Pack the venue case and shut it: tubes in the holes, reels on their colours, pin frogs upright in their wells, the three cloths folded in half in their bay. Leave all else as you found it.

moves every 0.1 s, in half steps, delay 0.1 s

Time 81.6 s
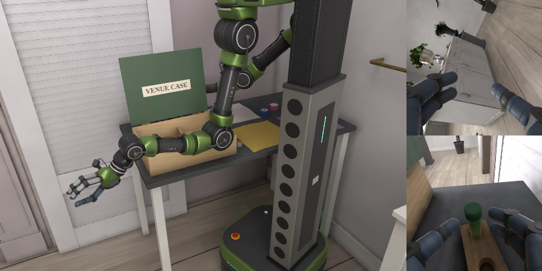C528 R435664618418542462458500591038t500472645i512527646m488527646e550614625 L394652443426522436495593537043t500531646i512470647m488470646e510637515

Rt500505500i500495500m500496500
hold
R502498499t500505500m500496500
Rt500505500i500496500m500496500
Rt500505500i500496500m500496500
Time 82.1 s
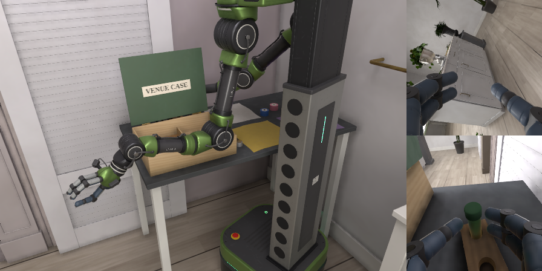C528 R435664618418542462458500591029t500477645i512522646m488523646e550614625 L394652443426522436495593537043t500531646i512470647m488470646e510637515

Rt500505500i500496500m500496500
Rt500505500i500496500m500496500
Rt500505500i500496500m500496500
Rt500505500i500496500m500496500
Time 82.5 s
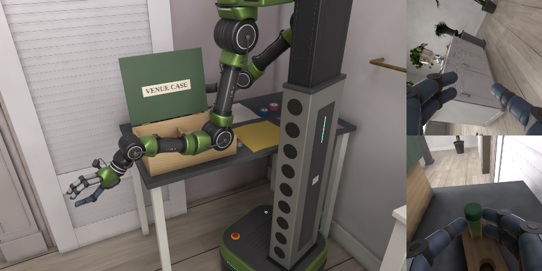C528 R435664618418542462458500591018t500483645i512517646m488519646e550614625 L394652443426522436495593537043t500531646i512470647m488470646e510637515

Rt500505500i500496500m500496500
Rt500499500i500501500m500496500
Rt500502499i500498499m500499500
Rt500508497i500494498m500496498
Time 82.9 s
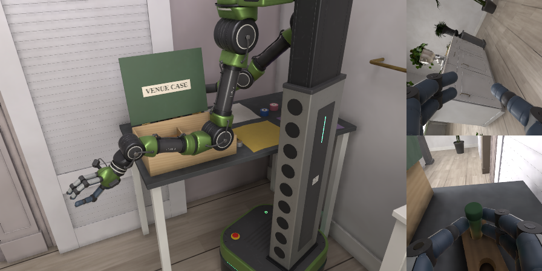C528 R435664618418542462458500591014t500485646i512516647m488516647e550614625 L394652443426522436495593537043t500531646i512470647m488470646e510637515

Rt500513495i500491497m500493497
Rt500513494i500490496m500491496
hold
hold
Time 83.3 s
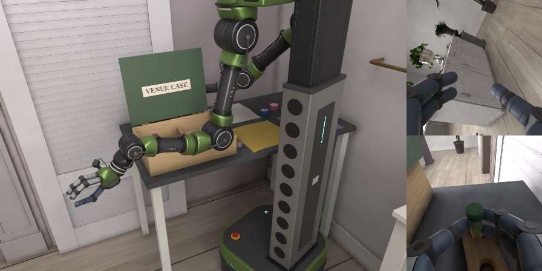C528 R435664618418542462458500591011t500487645i512515646m488516646e550614625 L394652443426522436495593537043t500531646i512470647m488470646e510637515

Ri500490497
Rt500511496
hold
R503494501
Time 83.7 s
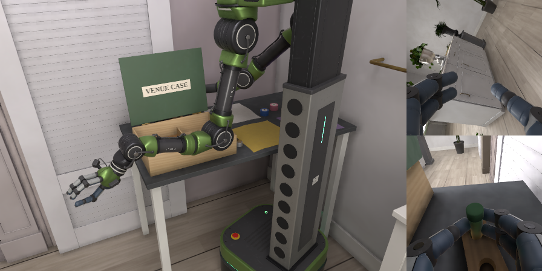C528 R435664618418542462458500591011t500487645i512515646m488515646e550614625 L394652443426522436495593537043t500531646i512470647m488470647e510637515

R503488501
R504474500
R504458500
R514446508500502500500
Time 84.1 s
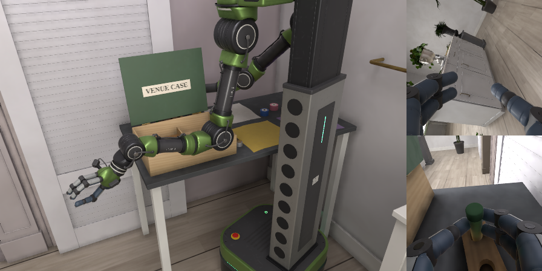C528 R435662618418542462458500591011t500487645i512515646m488515646e551615624 L394652443426522436495593537043t500531646i512470647m488470646e510637515

R535442523498506501500
R564450541498512501500
R585462556498516501500
R598474562500518500500
